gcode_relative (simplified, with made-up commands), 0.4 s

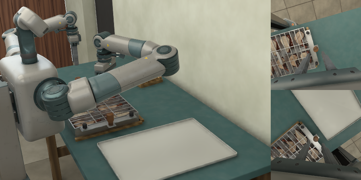R 386 6 217, 0 0 -100, -81 -59 0, 50. L 453 540 217, 0 0 -100, 24 97 0, 50. Base. Camera -307 -1420 929, 46 79 -40, 85 -53 -5

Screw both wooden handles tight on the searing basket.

T1 G91 G1 X0.5 Y0.1 Z0.5
T2 G91 G1 X1.0 Y0.5 Z0.5
